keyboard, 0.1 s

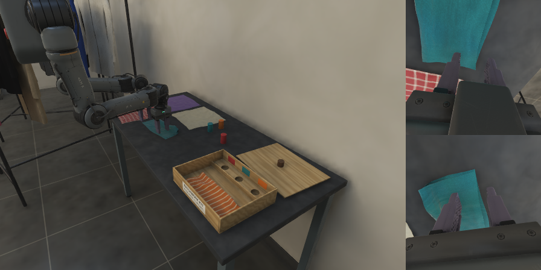R -207 599 1145, 0 100 0, -76 0 -65, 42. L -324 598 1283, 0 100 0, -76 0 -65, 42. Base. Camera 1402, 0 48 88, 100 -1 0

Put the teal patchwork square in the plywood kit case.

R> f2 L> f2
